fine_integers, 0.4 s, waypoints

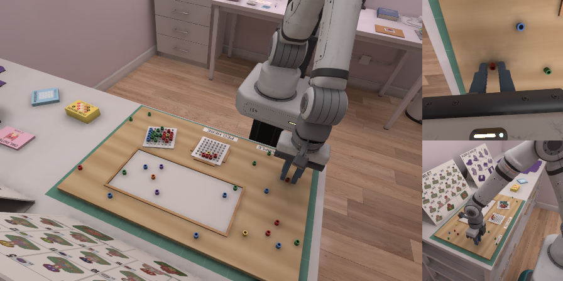R 476 143 34, -1 0 -100, 6 -100 0, 18. Camera 944 99 528, -68 -26 -69, -43 90 8
47610,14332,3352,31396,1004,-145,1778

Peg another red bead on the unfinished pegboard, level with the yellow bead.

47707,14387,3330,31315,1001,-94,778
